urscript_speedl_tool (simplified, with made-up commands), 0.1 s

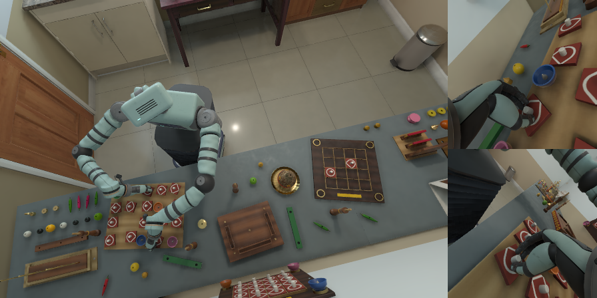R -506 1148 190, 0 100 0, 100 0 9, 16, tips 12 26 105, 20 55 106, 5 55 105. L -424 1150 -67, 0 100 0, 42 0 91, 19, tips 13 -24 104, 20 -56 105, 5 -54 105. Base. Camera 1182, -6 94 35, 100 7 0

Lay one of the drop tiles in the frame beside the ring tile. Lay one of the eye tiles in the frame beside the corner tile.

right: speedl(in_tool([0.000, 0.000, 0.000, 0.00, 0.00, 0.00]), a=5)
right: rq_move(237)
right: set_thumb([0.000, 0.014, 0.000])
right: set_index([0.000, -0.014, 0.000])
right: set_middle([0.000, -0.011, 0.000])
left: speedl(in_tool([0.000, 0.000, 0.000, 0.00, 0.00, 0.00]), a=5)
left: rq_move(218)
left: set_thumb([0.000, -0.010, 0.000])
left: set_index([0.000, 0.000, 0.000])
left: set_middle([0.000, 0.010, 0.000])
set_base([0.000, 0.000, 0.00])
